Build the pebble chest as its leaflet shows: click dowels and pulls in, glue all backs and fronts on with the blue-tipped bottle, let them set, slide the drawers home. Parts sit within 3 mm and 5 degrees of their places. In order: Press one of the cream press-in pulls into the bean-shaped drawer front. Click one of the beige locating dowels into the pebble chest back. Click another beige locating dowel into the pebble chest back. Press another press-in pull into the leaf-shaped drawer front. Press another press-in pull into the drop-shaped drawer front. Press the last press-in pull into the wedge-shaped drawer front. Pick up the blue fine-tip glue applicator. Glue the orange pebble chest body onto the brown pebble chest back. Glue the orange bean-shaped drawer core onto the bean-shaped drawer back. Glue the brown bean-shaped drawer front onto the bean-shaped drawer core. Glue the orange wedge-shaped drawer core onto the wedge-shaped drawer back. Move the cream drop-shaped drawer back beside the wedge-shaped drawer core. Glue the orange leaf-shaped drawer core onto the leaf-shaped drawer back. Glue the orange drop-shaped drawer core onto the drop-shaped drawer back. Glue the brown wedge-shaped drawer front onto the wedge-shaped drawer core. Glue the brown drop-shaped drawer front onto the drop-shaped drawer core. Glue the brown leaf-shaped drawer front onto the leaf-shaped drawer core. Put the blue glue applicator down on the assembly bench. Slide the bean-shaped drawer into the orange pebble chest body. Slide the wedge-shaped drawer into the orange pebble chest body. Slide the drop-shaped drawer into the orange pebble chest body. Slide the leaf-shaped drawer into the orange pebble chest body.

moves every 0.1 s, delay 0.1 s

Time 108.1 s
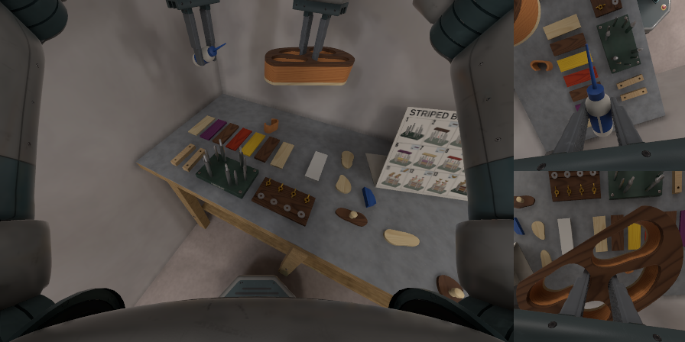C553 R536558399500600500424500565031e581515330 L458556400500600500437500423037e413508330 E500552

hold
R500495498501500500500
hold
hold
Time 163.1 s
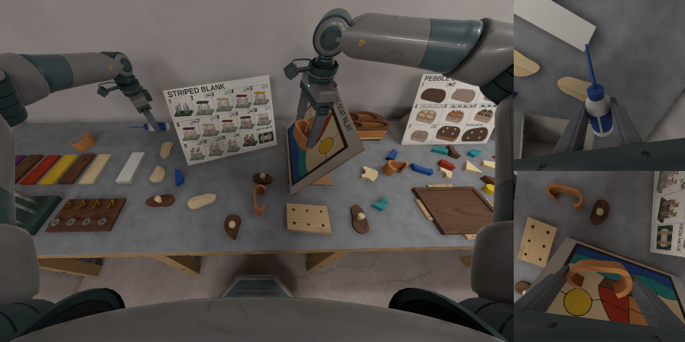C553 R536596362500600500487500599106e612532322 L386627408507600505440500580037e373540322 E500552

L536502525527499465500
L539499528530499462500
L538497527530499461500
L536495526529499463500
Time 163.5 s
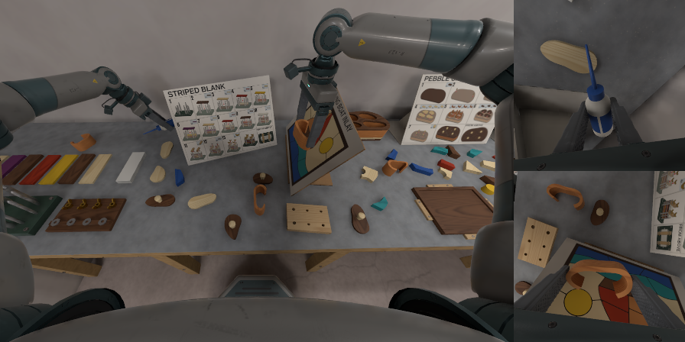C553 R536596362500600500487500599106e612532322 L398628416542586530440501580037e362550313 E500552

L529497522526499468500
L522502518521499474500
L513508511515498483500
L507513505508499490500
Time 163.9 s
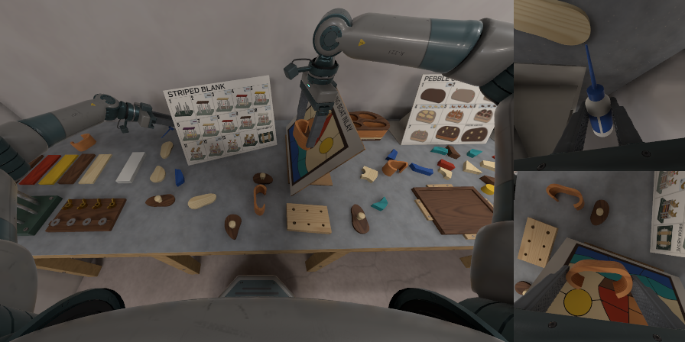C553 R536596362500600500487500599106e612532322 L408629423568554550440501580037e357571307 E500552

L502513501
L500511498
L496506495
L493502491
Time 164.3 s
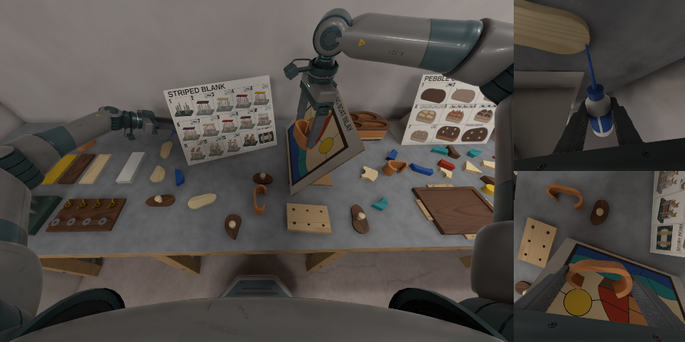C553 R536596362500600500487500599106e612532322 L408633424569550552440501580037e358576306 E500552

L491499488
L493498485
L497498483
L500498482
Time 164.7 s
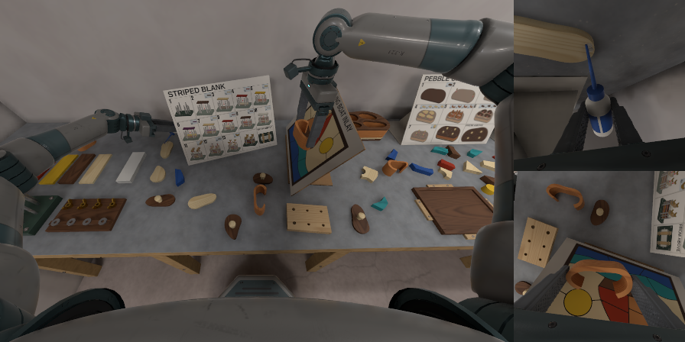C553 R536596362500600500487500599106e612532322 L406633421569550552440501580037e355576303 E500552

L502499481
L504499481
L504499481
L505498481
